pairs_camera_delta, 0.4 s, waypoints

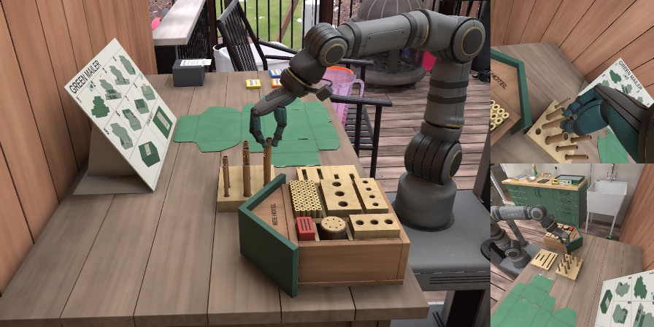R 47 -44 895, 3 87 49, -100 3 1, 6, tips 13 28 105, 18 46 105, 4 47 106. Base. Camera 1400, -3 -87 -49

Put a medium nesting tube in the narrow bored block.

position x=+45 y=-39 z=-82 rotation rx=+0.0 ry=+0.0 rz=-0.1 grip=-6 thumb thumb_x=+0 thumb_y=+3 thumb_z=-1 index index_x=+0 index_y=-1 index_z=+0 middle middle_x=+0 middle_y=-2 middle_z=-1
